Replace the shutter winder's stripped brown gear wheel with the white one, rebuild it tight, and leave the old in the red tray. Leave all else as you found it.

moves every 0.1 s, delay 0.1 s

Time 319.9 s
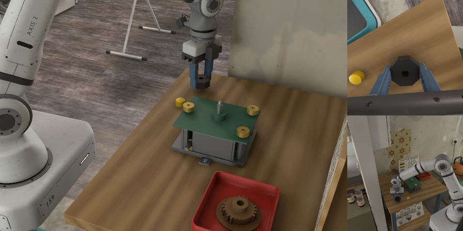C534 R520632486500600500570500571047e449528448

R504467461
R504472454500500500500
R504474452
R504476452
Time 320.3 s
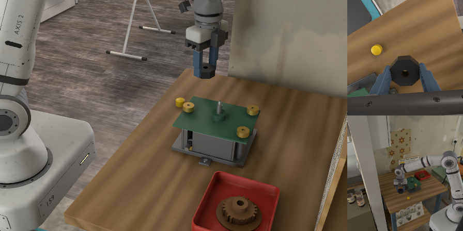C534 R521618471500600500570500571047e442523439

R505477452
R505479451
R505482449
R504487448
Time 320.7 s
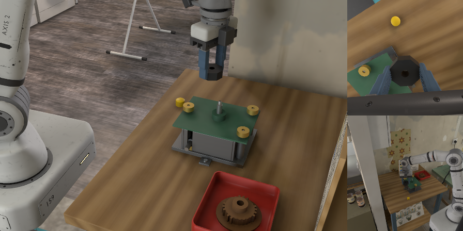C534 R523608451500600500570500571047e438521431

R504492449
R504502458
R503512469
R502516484
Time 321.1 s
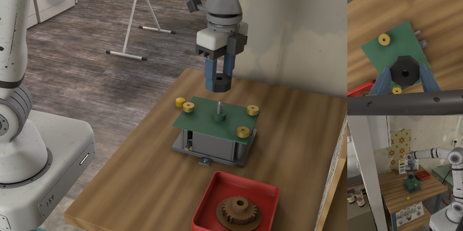C534 R525605430500600500570500571047e437520426

R500515494
R499514500
R500512501
R500508501
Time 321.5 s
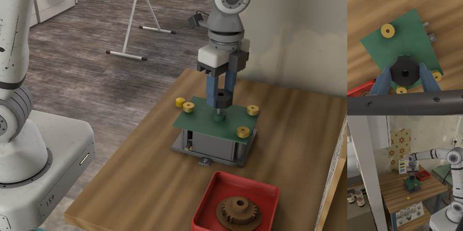C534 R526611426500600500570500571047e439521425

R500503500
hold
hold
R500508500
